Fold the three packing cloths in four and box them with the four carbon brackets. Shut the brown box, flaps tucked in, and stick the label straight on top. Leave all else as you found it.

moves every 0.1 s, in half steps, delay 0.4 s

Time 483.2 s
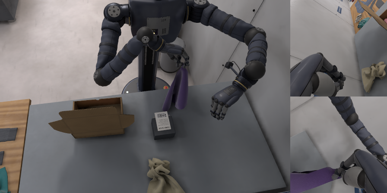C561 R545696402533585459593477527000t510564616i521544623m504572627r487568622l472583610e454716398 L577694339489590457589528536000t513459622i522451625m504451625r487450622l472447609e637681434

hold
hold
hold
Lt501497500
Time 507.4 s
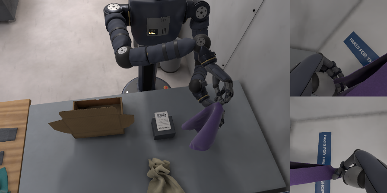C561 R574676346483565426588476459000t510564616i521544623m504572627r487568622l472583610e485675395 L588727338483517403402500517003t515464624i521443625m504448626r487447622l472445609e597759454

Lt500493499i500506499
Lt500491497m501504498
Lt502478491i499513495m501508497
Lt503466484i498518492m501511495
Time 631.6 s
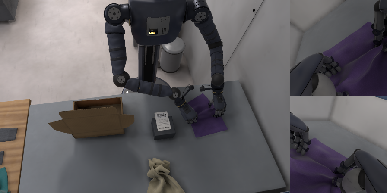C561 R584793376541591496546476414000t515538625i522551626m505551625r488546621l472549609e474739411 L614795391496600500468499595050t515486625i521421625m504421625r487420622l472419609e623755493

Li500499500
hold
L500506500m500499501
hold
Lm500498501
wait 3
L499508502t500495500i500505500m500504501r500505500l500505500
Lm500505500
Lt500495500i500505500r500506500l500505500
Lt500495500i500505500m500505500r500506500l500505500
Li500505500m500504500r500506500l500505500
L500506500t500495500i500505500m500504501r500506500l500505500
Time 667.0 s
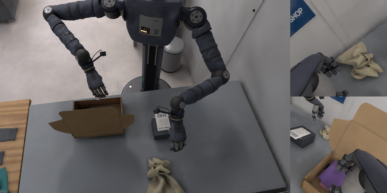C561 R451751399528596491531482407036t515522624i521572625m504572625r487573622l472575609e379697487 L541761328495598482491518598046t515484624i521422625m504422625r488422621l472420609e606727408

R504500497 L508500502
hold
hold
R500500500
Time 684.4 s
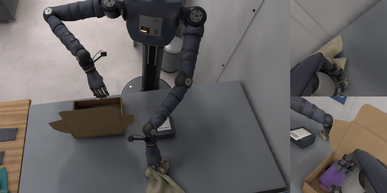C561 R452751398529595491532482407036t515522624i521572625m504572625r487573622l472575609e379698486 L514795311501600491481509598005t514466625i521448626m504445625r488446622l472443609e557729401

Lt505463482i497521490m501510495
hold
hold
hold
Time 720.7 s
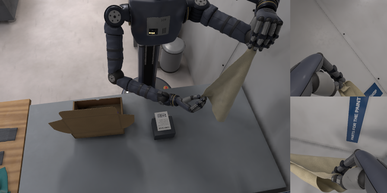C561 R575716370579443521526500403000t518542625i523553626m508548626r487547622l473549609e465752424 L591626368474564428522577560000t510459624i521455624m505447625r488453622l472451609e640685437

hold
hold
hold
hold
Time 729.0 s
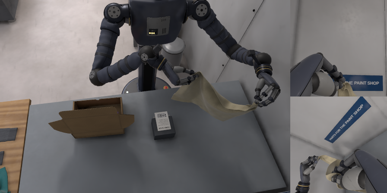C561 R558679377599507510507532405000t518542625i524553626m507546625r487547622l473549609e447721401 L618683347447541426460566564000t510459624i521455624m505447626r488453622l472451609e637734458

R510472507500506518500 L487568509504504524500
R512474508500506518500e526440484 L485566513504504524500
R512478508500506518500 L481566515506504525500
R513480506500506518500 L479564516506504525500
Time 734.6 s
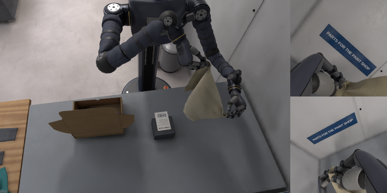C561 R565665381587550497480529407000t518542625i524553626m507545625r487547622l473549609e464680392 L607726354427509432434517573000t510459623i521455624m505447626r488453622l472451609e616759478

hold
hold
hold
hold
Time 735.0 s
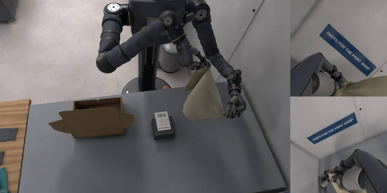C561 R565665381587550497480529407000t518542625i524553626m507545625r487547622l473549609e464680392 L607726354427509432434517573000t510459623i521455624m505447626r488453622l472451609e616759478

hold
hold
hold
hold
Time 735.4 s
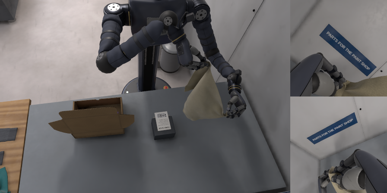C561 R565665381587550497480529407000t518542625i524553626m507545625r487547622l473549609e464680392 L607726354427509432434517573000t510459623i521455624m505447626r488453622l472451609e616759478

Lt508473487i499512494m500508496r500498500l500498501
Lt506491496i500495501m499496499r500493500l498491501
Lt505513500i501478502m499482500r499474502l499480501
Lt505521501i501474501m500479500r499475500l501476500
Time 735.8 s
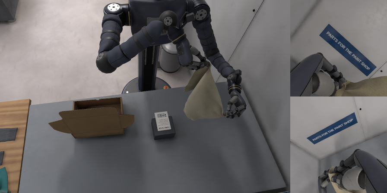C561 R565665381587550497480529407000t518542625i524553626m507545625r487547622l473549609e464680392 L607726354427509432434517573000t510459623i521455624m505447626r488453622l472451609e616759478

Lt505526502i500476500r500481500l502483499
Lt501514501i500488500r501493498l502491499
Lt500504500i500496500m500499500
hold
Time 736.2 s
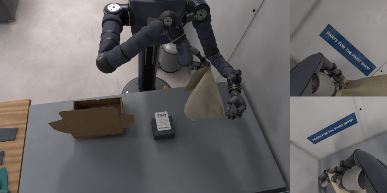C561 R565665381587550497480529407000t518542625i524553626m507545625r487547622l473549609e464680392 L607726354427509432434517573008t513463623i521442626m504437625r487437623l470437611e616759478

hold
hold
hold
hold
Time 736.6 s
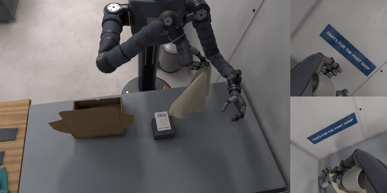C561 R565665381587550497480529407000t518542625i524553626m507545625r487547622l473549609e464680392 L607726354427509432434517573041t515481624i521425625m504426626r488425621l473424610e616759478

hold
hold
L501500503
L504502506499500502500
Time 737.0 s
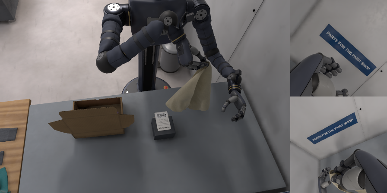C561 R565665381587550497480529407000t518542625i524553626m507545625r487547622l473549609e464680392 L607726354427509432434517573040t515481624i521426625m504426626r488425621l473424610e616759478

L507506512500500504500
L511510519503500508500
L515510523505500509500
L521512526504500511500
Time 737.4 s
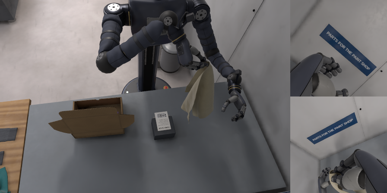C561 R565665381587550497480529407000t518542625i524553626m507545625r487547622l473549609e464680392 L607726354427509432434517573040t515481624i521426625m504426626r488425621l473424610e616759478

L522514528504500511500
L522516528504500511500
L518514527504500511500
L517512524504500511500
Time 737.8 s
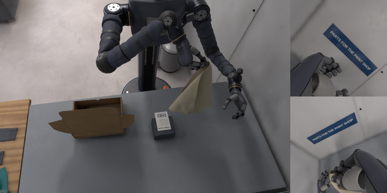C561 R565665381587550497480529407000t518542625i524553626m507545625r487547622l473549609e464680392 L610728358427506432433511573040t515481624i521426625m504426626r488425621l473424610e617759482

L514510520503500508500
L511506514502500505500
L505504507503500504500
L501502503
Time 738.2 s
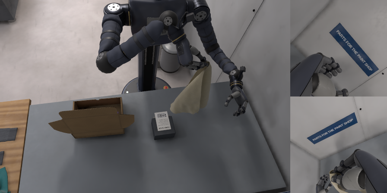C561 R565665381587550497480529407000t518542625i524553626m507545625r487547622l473549609e464680392 L614731364427502432432505573040t515481624i521426625m504426626r488425621l473424610e618759488

hold
hold
hold
hold
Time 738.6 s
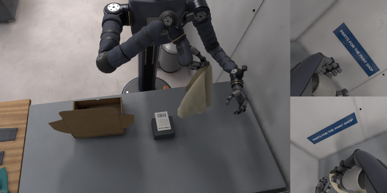C561 R565665381587550497480529407000t518542625i524553626m507545625r487547622l473549609e464680392 L617732367427500432432500573040t515481624i521426625m504426626r488425621l473424610e618758492

hold
hold
hold
hold
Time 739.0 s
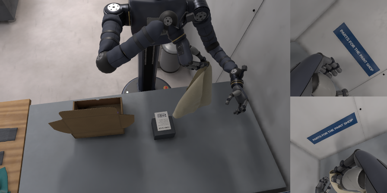C561 R565665381587550497480529407000t518542625i524553626m507545625r487547622l473549609e464680392 L617733367427500432432500573040t515481624i521426625m504426626r488425621l473424610e618758492

hold
hold
hold
hold
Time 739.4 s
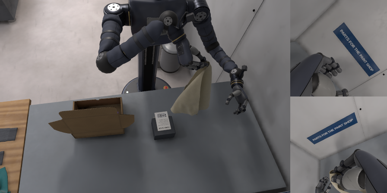C561 R565665381587550497480529407000t518542625i524553626m507545625r487547622l473549609e464680392 L617733367427500432432500573040t515481624i521426625m504426626r488425621l473424610e618758492

hold
hold
hold
hold
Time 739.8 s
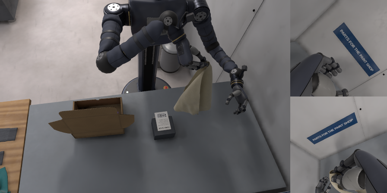C561 R565665381587550497480529407000t518542625i524553626m507545625r487547622l473549609e464680392 L617733367427500432432500573040t515481624i521426625m504426626r488425621l473424610e618758492

hold
hold
hold
hold
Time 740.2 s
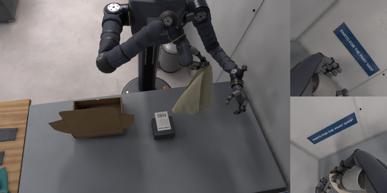C561 R565665381587550497480529407000t518542625i524553626m507545625r487547622l473549609e464680392 L617733367427500432432500573040t515481624i521426625m504426626r488425621l473424610e618758492

hold
hold
hold
hold
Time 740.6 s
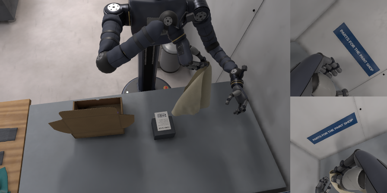C561 R565665381587550497480529407000t518542625i524553626m507545625r487547622l473549609e464680392 L617733367427500432432500573040t515481624i521426625m504426626r488425621l473424610e618758492

hold
hold
hold
hold
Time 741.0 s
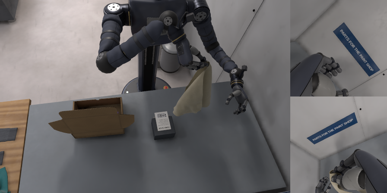C561 R565665381587550497480529407000t518542625i524553626m507545625r487547622l473549609e464680392 L617733367427500432432500573040t515481624i521426625m504426626r488425621l473424610e618758492

hold
hold
hold
hold
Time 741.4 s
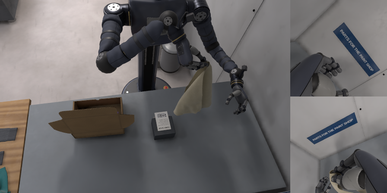C561 R565665381587550497480529407000t518542625i524553626m507545625r487547622l473549609e464680392 L617733367427500432432500573040t515481624i521426625m504426626r488425621l473424610e618758492

hold
hold
hold
hold
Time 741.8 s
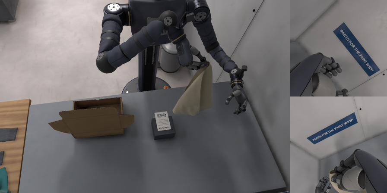C561 R565665381587550497480529407000t518542625i524553626m507545625r487547622l473549609e464680392 L617733367427500432432500573040t515481624i521426625m504426626r488425621l473424610e618758492

hold
hold
hold
hold
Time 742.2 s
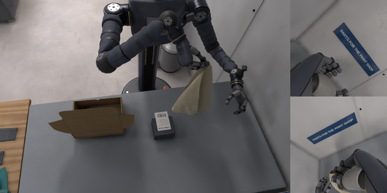C561 R565665381587550497480529407000t518542625i524553626m507545625r487547622l473549609e464680392 L617733367427500432432500573040t515481624i521426625m504426626r488425621l473424610e618758492

hold
hold
hold
hold
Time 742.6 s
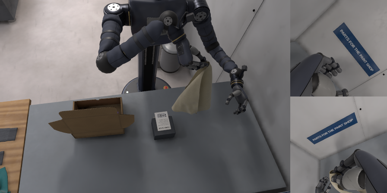C561 R565665381587550497480529407000t518542625i524553626m507545625r487547622l473549609e464680392 L617733367427500432432500573040t515481624i521426625m504426626r488425621l473424610e618758492

hold
hold
hold
hold
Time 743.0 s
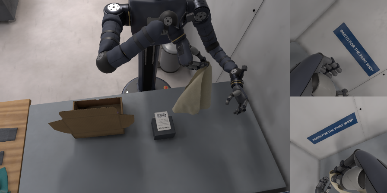C561 R565665381587550497480529407000t518542625i524553626m507545625r487547622l473549609e464680392 L617733367427500432432500573040t515481624i521426625m504426626r488425621l473424610e618758492

hold
hold
hold
hold
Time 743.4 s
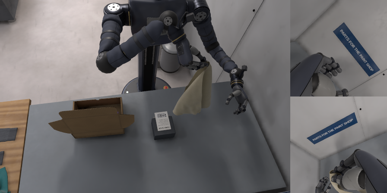C561 R565665381587550497480529407000t518542625i524553626m507545625r487547622l473549609e464680392 L617733367427500432432500573040t515481624i521426625m504426626r488425621l473424610e618758492

hold
hold
hold
hold
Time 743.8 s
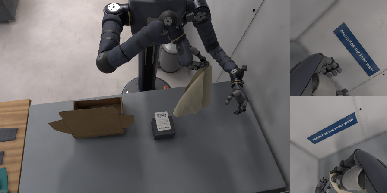C561 R565665381587550497480529407000t518542625i524553626m507545625r487547622l473549609e464680392 L617733367427500432432500573040t515481624i521426625m504426626r488425621l473424610e618758492

hold
hold
hold
hold
hold
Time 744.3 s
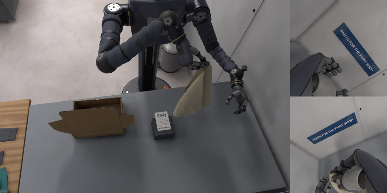C561 R565665381587550497480529407000t518542625i524553626m507545625r487547622l473549609e464680392 L617733367427500432432500573040t515481624i521426625m504426626r488425621l473424610e618758492

hold
hold
hold
hold
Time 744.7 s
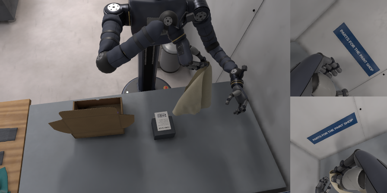C561 R565665381587550497480529407000t518542625i524553626m507545625r487547622l473549609e464680392 L617733367427500432432500573040t515481624i521426625m504426626r488425621l473424610e618758492

hold
hold
hold
hold
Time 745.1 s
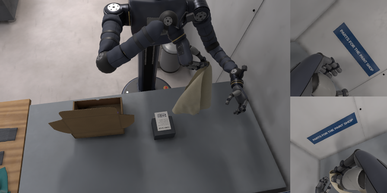C561 R565665381587550497480529407000t518542625i524553626m507545625r487547622l473549609e464680392 L617733367427500432432500573040t515481624i521426625m504426626r488425621l473424610e618758492

hold
hold
hold
hold
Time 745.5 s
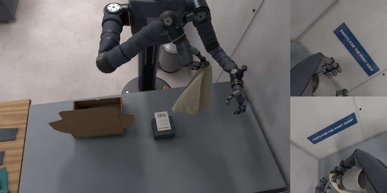C561 R565665381587550497480529407000t518542625i524553626m507545625r487547622l473549609e464680392 L617733367427500432432500573040t515481624i521426625m504426626r488425621l473424610e618758492

hold
R501498498497496501500
R502498496494492504500
R501498494491486509500
R501498494489482513500
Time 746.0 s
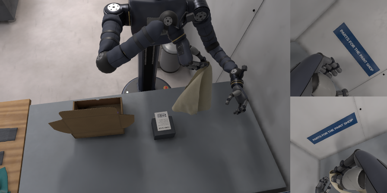C561 R565665381587550497480529407000t518542625i524553626m507545625r487547622l473549609e464680392 L617733367427500432432500573040t515481624i521426625m504426626r488425621l473424610e618758492

R503498495487478514500
R504498493484476514500
R504496491484474514500
R504496491484474514500
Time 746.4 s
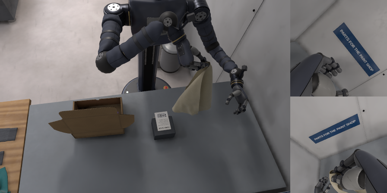C561 R565665380585553500484525405000t518542625i524553626m507545625r487547622l473549609e463680392 L617733367427500432432500573040t515481624i521426625m504426626r488425621l473424610e618758492

R504498491483474516500
R504498493483474516500
R505498494485474517500
R506496492484474514500
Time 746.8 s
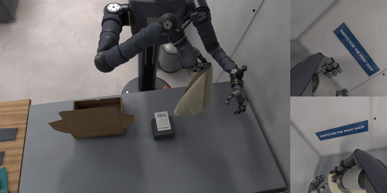C561 R565665379579561507497515401000t518542625i524553626m507545625r487547622l473549609e462678392 L617733367427500432432500573040t515481624i521426625m504426626r488425621l473424610e618758492

R506496492484474514500
R504498491483474516500
R504498491483476516500
R506498492483476516500
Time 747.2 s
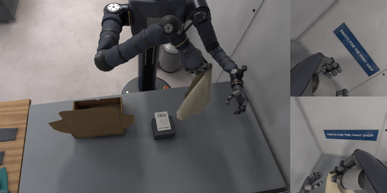C561 R566665377567572514517504402000t518542625i524553627m507545625r487547622l473549609e463677392 L617733367427500432432500573040t515481624i521426625m504426626r488425621l473424610e618758492

R506496492483474516500
R505498494483474516500
R505498494483476516500
R504498493483476516500
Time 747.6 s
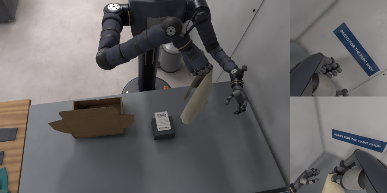C561 R567665376555582517536495407000t518542625i524553627m507546625r487547622l473549609e465674393 L617733367427500432432500573040t515481624i521426625m504426626r488425621l473424610e618758492

R505498494483476516500
R506498492483476516500
R506498492483476516500
R506498492483474516500
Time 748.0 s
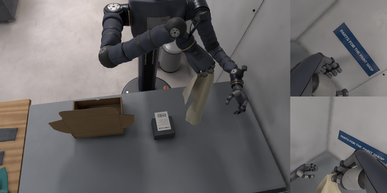C561 R567665374543589516551490415000t518543625i524553627m507546625r487547622l473549609e468671393 L617733367427500432432500573040t515481624i521426625m504426626r488425621l473424610e618758492

R504498491483474516500
R504498493481476515500e517478506
R505498494481476515500e516478508
R505500494483476516500
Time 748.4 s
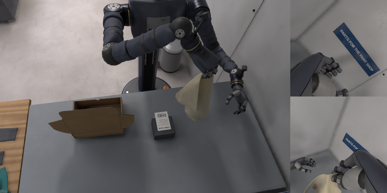C561 R568665372528595510569488428000t518543625i524554627m507546625r487547622l473549609e472668394 L617733367427500432432500573040t515481624i521426625m504426626r488425621l473424610e618758492

R505500494483474516500
R504500493483474516500
R504500493481476515500
R504498493479476512500
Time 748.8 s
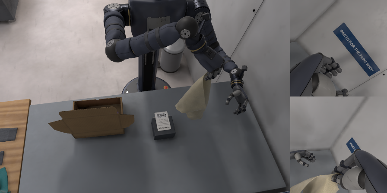C561 R569664370515599501582489444000t518543625i524553627m507546625r487547622l473549609e476664396 L617733367427500432432500573040t515481624i521426625m504426626r488425621l473424610e618758492

R503500495479476507500
R503500495478476505500
R502502492476476504500
R502500492476474504500
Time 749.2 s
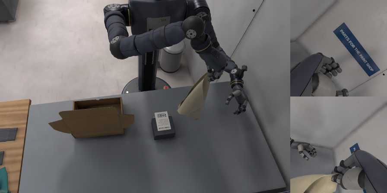C561 R570665368503600491592493461000t518543625i524553627m507546625r487547622l473549609e481661397 L617733367427500432432500573040t515481624i521426625m504426626r488425621l473424610e618758492

R501502494478474505500
R503500495478476505500
R503500495476476504500
R501500494476474504500
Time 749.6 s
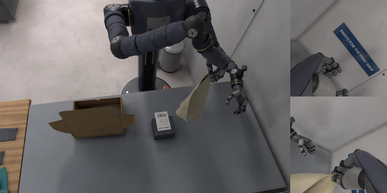C561 R570664366502597474598493480000t518543625i524554627m507546625r487547622l473549609e481662397 L617733367427500432432500573040t515481624i521426625m504426626r488425621l473424610e619758492

R502502492478474505500
R502502492478476505500
R501502494476476504500
R501502494476476504500
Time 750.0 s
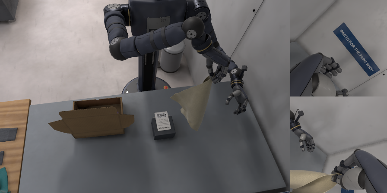C561 R571664364505591459600494499000t518543625i524553627m507546625r487547622l473549609e480663396 L617733367427500432432500573040t515481624i521426625m504426626r488425621l473424610e619758492

R501502494480478504500
R499500493482480505500e492500498
R498500495485484504500
R499500497490490502500
